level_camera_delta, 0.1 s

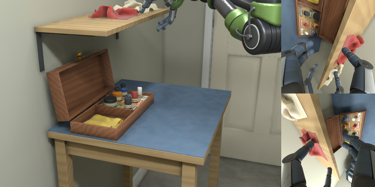R 59 170 1474, -71 70 12, 61 69 -39, 75, tips 0 -47 145, 12 45 146, -12 45 146. L 41 175 1355, -63 72 30, -73 -68 9, 74, tips 0 46 146, 12 -46 146, -12 -45 147. Base. Camera 559, 0 33 94, 100 0 0

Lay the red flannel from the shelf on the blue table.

R488498505500500500501t500500500i500501500 L474491512500500502501t500500500i500500500m500499500
